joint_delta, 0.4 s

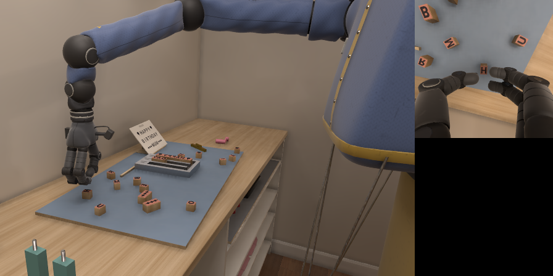R joints 93 4 -112 75 -69 9 65, 833 117 68, -1 0 -100, -12 99 0, 18, tips 0 -21 159, 15 19 160, -15 20 160. Torso joints 801. Base. Camera 328 868 455, 19 -94 -28, -98 -21 5

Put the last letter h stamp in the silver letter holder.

R499500500501502497499500t500500500i500500500m500500500 B500500500
